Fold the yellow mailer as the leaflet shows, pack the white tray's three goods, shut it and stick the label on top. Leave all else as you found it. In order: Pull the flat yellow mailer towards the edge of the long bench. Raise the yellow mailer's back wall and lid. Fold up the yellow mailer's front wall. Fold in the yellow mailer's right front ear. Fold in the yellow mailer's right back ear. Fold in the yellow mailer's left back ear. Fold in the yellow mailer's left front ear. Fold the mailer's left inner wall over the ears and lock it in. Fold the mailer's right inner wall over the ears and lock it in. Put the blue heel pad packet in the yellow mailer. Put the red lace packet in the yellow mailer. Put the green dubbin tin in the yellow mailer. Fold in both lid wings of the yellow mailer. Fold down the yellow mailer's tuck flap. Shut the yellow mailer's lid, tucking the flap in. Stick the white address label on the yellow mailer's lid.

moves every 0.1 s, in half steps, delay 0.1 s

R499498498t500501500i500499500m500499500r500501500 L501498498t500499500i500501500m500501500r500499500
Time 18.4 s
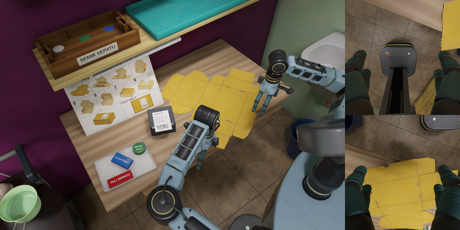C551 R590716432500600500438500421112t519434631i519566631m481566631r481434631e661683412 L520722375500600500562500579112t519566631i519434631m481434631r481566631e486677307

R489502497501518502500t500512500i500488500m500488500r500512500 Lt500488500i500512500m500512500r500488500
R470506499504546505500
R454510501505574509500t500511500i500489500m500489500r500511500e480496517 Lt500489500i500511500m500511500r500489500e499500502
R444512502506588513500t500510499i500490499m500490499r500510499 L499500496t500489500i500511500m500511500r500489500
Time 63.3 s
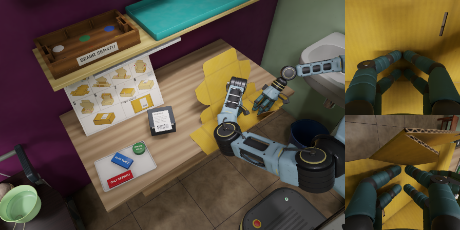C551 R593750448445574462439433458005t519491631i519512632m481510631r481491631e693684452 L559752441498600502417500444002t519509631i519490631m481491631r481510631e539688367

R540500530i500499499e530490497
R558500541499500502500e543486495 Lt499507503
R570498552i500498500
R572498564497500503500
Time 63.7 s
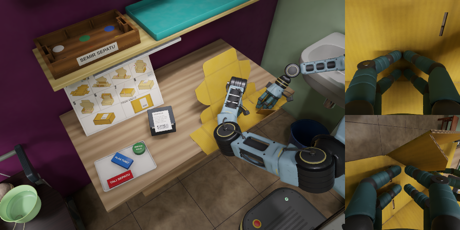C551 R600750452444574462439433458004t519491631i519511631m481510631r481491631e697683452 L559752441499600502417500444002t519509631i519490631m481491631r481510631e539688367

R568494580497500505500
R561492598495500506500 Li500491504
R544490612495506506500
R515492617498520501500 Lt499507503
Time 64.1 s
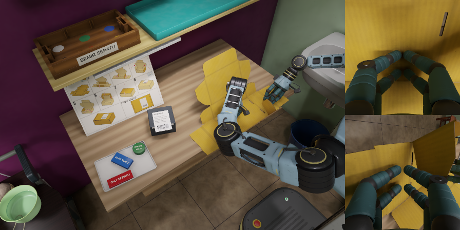C551 R612749468442571461441430460003t519491631i519510631m481510631r481491631e703682451 L559752441498600502417500444002t519509631i519491631m481491631r481510631e539688367

R480496621501538498500
R445498623503556495500e441498518
R426500621503564495500
R420500610503566497500 Li500489503
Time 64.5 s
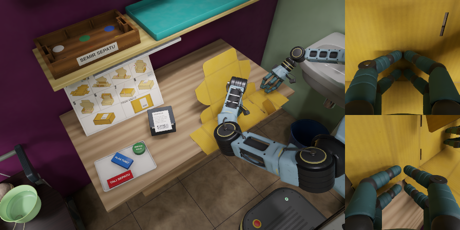C551 R607748488435572476432430476002t519491631i519509631m481510631r481491631e695683453 L559752441498600502417500444002t519510631i519491631m481491631r481510631e539688367

R421502583502556499500
R419504543502540501500
R428504505501518502500
R451506475501498504500
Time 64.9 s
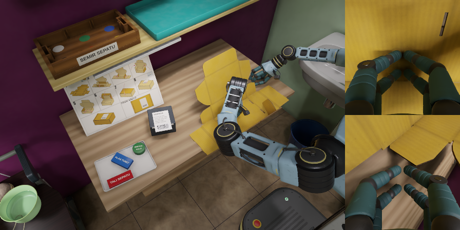C551 R596749498431572492428431493002t519491631i519509631m481510631r481491631e687683453 L559752441498600502417500444002t519509631i519491631m481491631r481510631e539688367

R482506455500478506500 Lt499507503
R513506440498464509500
R532502432497454511500 Li500490504
R536500424497450511500e528508496 Lt499508503
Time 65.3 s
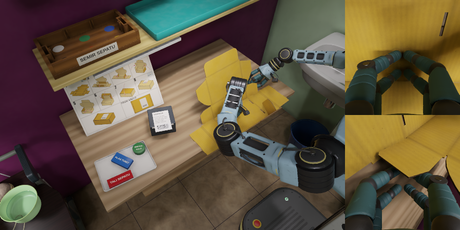C551 R593749491430570484432428485003t519491631i519510631m481510631r481491631e685685453 L559752441498600502417500444002t519509631i519491631m481491631r481510631e539688367

R527494423497450509500
R509488420498454507500 Li500489504
R490484419499462502500
R470486421499470498500
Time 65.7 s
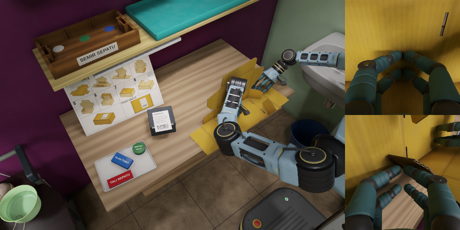C551 R597748478433566465442425469002t519491631i519509631m481510631r481491631e689686452 L559752441498600502417500444002t519510631i519491631m481491631r481510631e539688367

R453494427502480493500i500501500
R442508432507490488500
R440520439510496486500e464494505 Li500488504
R444524448510498486500e460492506
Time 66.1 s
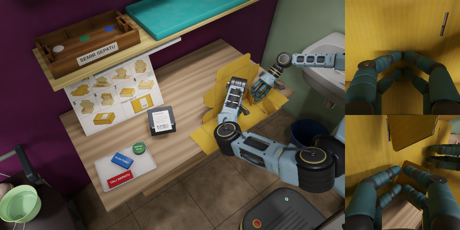C551 R591747466440569459443428461002t519491631i519509631m481507630r481491631e687686453 L559752441498600502417500444002t519510631i519491631m481491631r481510631e539688367

R459520462507500489500
R477512478504500493500m500503501
Rm500503501
R496502499 Li500487504
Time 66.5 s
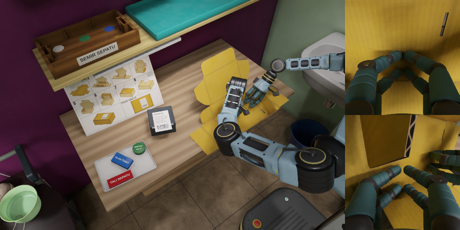C551 R585750460445574462439433458002t519491631i519509631m481509631r481491631e682685453 L559752441499600502417500444002t519510631i519491631m481491631r481510631e539688367

hold
Rm500502501
R501502502
R503502503
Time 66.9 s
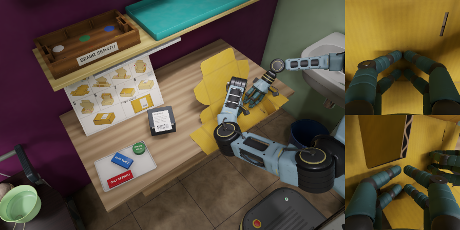C551 R584750460445574462439433458002t519491631i519509631m481510631r481491631e681685453 L559752441499600502417500444002t519510631i519491631m481491631r481510631e539688367

R516502512
R535500525
R556498539498500501500m500499500
R569496548499500502500 Li500486504
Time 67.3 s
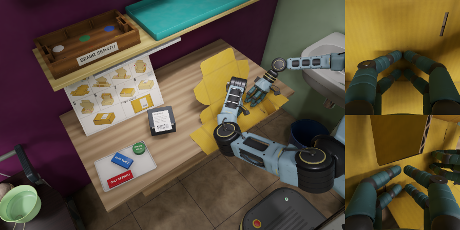C551 R588750463445574462439433458002t519491631i519509631m481511632r481491631e683685453 L559752441499600502417500444002t519510631i519491631m481491631r481510631e539688367

R575484546503500497500t500489500i500511500m500510499r500489500
R576462536511500482500m500512499
R566438518521500466500i500509500m500509499e544426516 Lt499507504
R546424499532498453500m500503500e520414519
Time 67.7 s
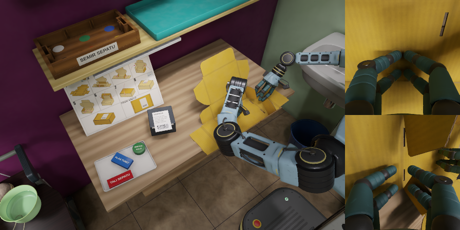C551 R601745470450579466435439455021t519481631i519519631m481520631r481481631e693680454 L559752441498600502417500444002t519509631i519491631m481491631r481510631e539688367

R516424478537498443500
R486434462542500437500 Li500487504
R465444454543500437500 Lt499508503
R454454453542502439500 Li500488504
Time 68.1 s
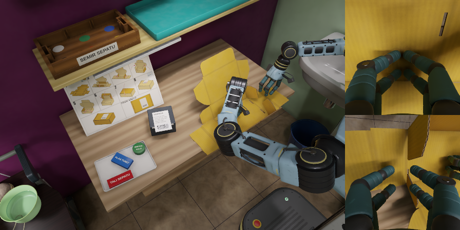C551 R604736466474595482422468446024t519480631i519520631m481520631r481480631e691670456 L559752441498600502417500444003t519509631i519489631m481491631r481510631e539688367

R459466462535500452500 Lt499509503
R472480475522500470500
R486490490510500486500
Li500488504
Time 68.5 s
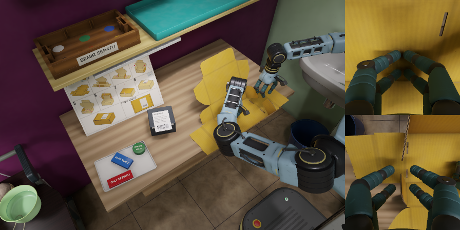C551 R599730461499600500418499443024t519480631i519520631m481520631r481480631e675663457 L559752441499600502417500444003t519509631i519490631m481491631r481510631e539688367

hold
R500502500 Li500488504
R498504501
R498522501505500503500 Li500489504
R498542501510500505500e506508500
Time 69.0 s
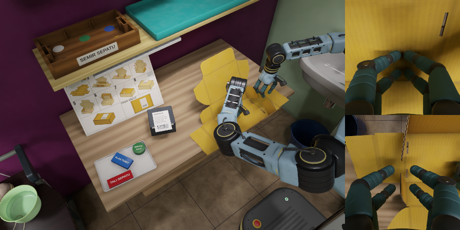C551 R598730461500600500418500443024t519480631i519520631m481520631r481480631e673662457 L559752441499600502417500444003t519509631i519490631m481491631r481510631e539688367

R498560501513500509500
R498568501516500510500t500505500i500495500m500495500r500504500
R499564502514500510500r500505500
R500556500511500509500t500505500i500495500m500495500
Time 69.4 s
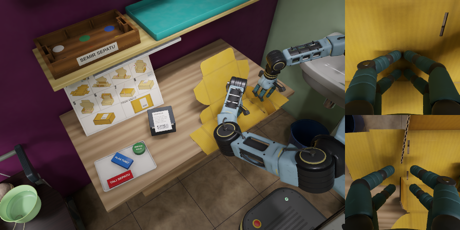C551 R598738461496600506417500444022t519481631i519519631m481519631r481480631e674665457 L559752441499600502417500444003t519510631i519490631m481491631r481510631e539688367

R500538500t500505500i500495500m500495500r500505500
Rt500505500i500495500m500495500r500505500
Rt500505500i500495500m500495500r500505500
Rt500505500i500495500m500495500r500505500
